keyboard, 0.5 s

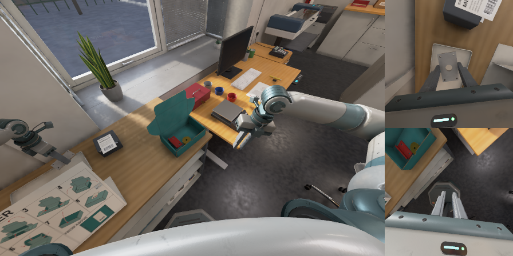R 209 529 310, -18 98 -6, 98 17 -8, 22. L -669 649 302, 0 100 0, 91 0 -41, 55. Base. Head -9 52. Camera 755, 0 79 61, 100 0 0

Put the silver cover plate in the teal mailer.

L> d109 r30 w10 q13 x10
